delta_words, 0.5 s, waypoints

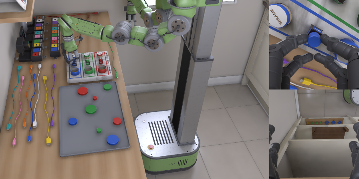R 5 1161 2058, 0 100 0, 17 0 -98, 126, tips 18 -74 147, 18 74 147, -18 74 147, -18 -74 147. L -338 1091 1478, 1 100 0, 62 -1 -78, 17, tips 19 16 147, 18 -17 147, -18 -9 144, -18 8 144. Base. Camera 1157, 2 66 75, 100 -3 0

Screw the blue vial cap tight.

R right 0 tipaway 0 L left 5 down 1 away 16 cw 55 close 14t500493498i500510497m500501500r500500500 B500500500
